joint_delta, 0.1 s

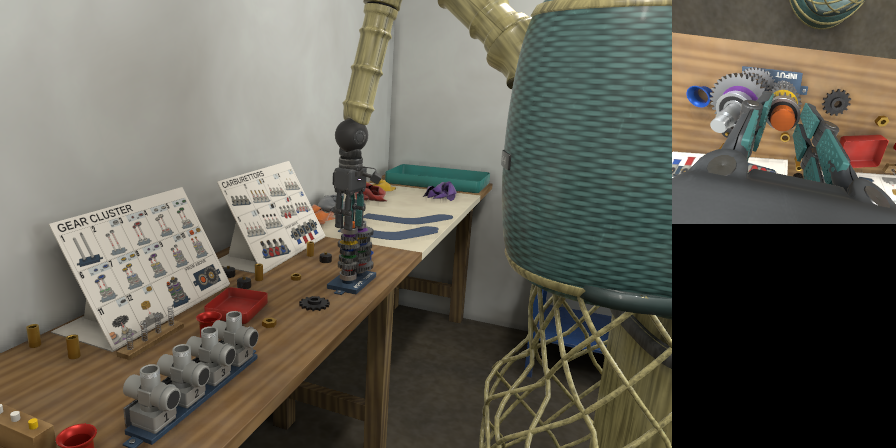R joints 142 30 -15 128 114 14 66, 501 -444 193, 0 0 -100, 52 85 0, 39. Torso joints 831. Base. Camera 421 992 601, 8 -96 -28, -100 -9 2

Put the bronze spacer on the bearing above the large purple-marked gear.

R524511500505506523489500 B500500500
